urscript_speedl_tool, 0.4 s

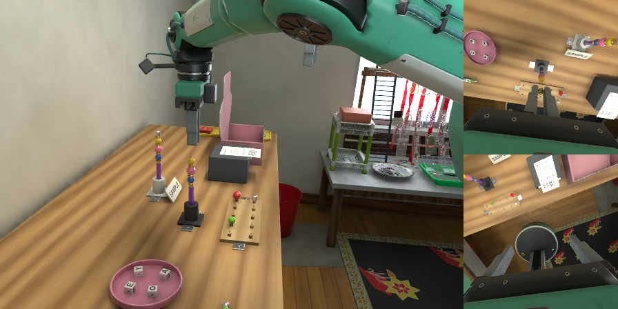R 190 62 892, 0 100 0, 28 0 96, 110. L -69 219 720, 1 100 0, 10 0 99, 11. Base. Camera 414, 2 33 94, 100 -5 0

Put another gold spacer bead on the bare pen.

speedl(in_tool([0.000, 0.000, 0.000, 0.00, 0.00, 0.00]), a=5) # right
rq_move(0) # right
speedl(in_tool([0.010, 0.003, 0.001, -0.01, 0.01, 0.00]), a=5) # left
rq_move(236) # left
set_base([0.000, 0.000, 0.000])
